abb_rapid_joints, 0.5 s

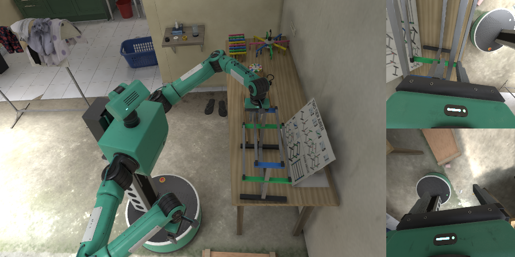R joints 108 77 -87 129 -74 103 -127, 405 -360 255, 0 0 -100, 0 -100 0, 110. L joints 117 40 -98 88 112 -101 -30, 608 230 347, -2 -1 -100, -98 -20 2, 28. Torso joints 580. Base. Camera 706 -694 1340, -29 60 -75, 94 31 -11
T_ROB_R: MoveAbsJ [108.4,77.3,-87.4,128.7,-73.7,103.3,-126.6], vmax, fine, tool0;
T_ROB_R: g_MoveTo 110.0;
T_ROB_L: MoveAbsJ [117.1,40.2,-97.6,88.3,111.7,-100.9,-29.8], vmax, fine, tool0;
T_ROB_L: g_MoveTo 28.2;
Set_torso [579.5];
Set_base [0.0,0.0,0.0];

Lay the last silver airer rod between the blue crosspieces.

T_ROB_R: MoveAbsJ [108.3,77.3,-87.4,128.8,-73.8,103.2,-126.6], vmax, fine, tool0;
T_ROB_L: MoveAbsJ [118.6,39.7,-98.0,87.3,112.8,-101.7,-30.3], vmax, fine, tool0;
T_ROB_L: g_MoveTo 66.0;
Set_base [0.0,-0.1,0.0];
